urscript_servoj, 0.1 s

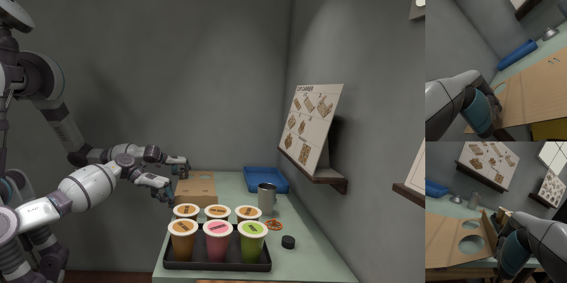R joints 33 23 -53 109 -27 -86 82, 648 -63 857, 40 -6 -91, 81 -45 38, 0, tips 29 55 100, 25 65 155, 8 54 93. L joints 14 27 -11 102 -16 -52 45, 693 380 817, 37 21 -91, -86 -28 -42, 0, tips 30 -54 100, 28 -56 152, 8 -55 93. Torso joints 549. Base. Camera 765 -990 1335, 6 97 -22, 100 -6 2
servoj([0.5723, 0.4058, -0.9258, 1.9006, -0.4646, -1.5089, 1.4389]) # right
rq_move(255) # right
set_thumb([0.029, 0.055, 0.100]) # right
set_index([0.025, 0.065, 0.155]) # right
set_middle([0.008, 0.054, 0.093]) # right
servoj([0.2452, 0.4685, -0.1883, 1.7865, -0.2778, -0.9100, 0.7853]) # left
rq_move(255) # left
set_thumb([0.030, -0.054, 0.100]) # left
set_index([0.028, -0.056, 0.152]) # left
set_middle([0.008, -0.055, 0.093]) # left
set_torso([0.549])
set_base([0.000, 0.000, 0.0000])

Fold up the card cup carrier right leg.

servoj([0.5739, 0.3774, -0.9418, 1.8550, -0.4832, -1.4498, 1.4658]) # right
set_thumb([0.030, 0.054, 0.100]) # right
set_index([0.026, 0.058, 0.153]) # right
set_middle([0.008, 0.054, 0.094]) # right
servoj([0.2499, 0.4663, -0.1964, 1.7736, -0.2662, -0.9057, 0.7810]) # left
set_thumb([0.030, -0.055, 0.100]) # left
set_index([0.030, -0.041, 0.145]) # left
set_torso([0.548])
set_base([0.000, 0.000, -0.0004])
